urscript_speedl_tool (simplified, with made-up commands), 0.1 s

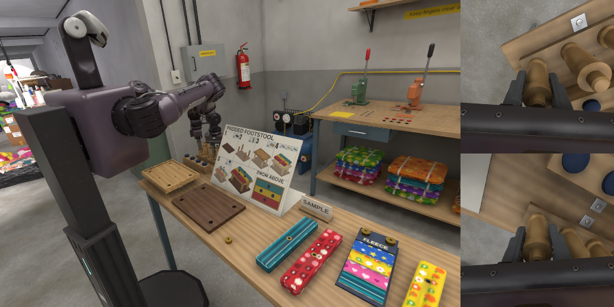R -121 517 1157, 0 100 0, -96 0 30, 31. L -243 516 1292, 0 100 0, 21 0 -98, 31. Base. Camera 589, -4 41 91, 99 10 0

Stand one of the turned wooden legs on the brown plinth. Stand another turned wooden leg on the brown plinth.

right: speedl(in_tool([0.000, 0.000, 0.000, 0.00, 0.00, 0.00]), a=5)
right: rq_move(215)
left: speedl(in_tool([0.000, 0.000, 0.000, 0.00, 0.00, 0.00]), a=5)
left: rq_move(214)
set_base([0.000, 0.000, 0.00])
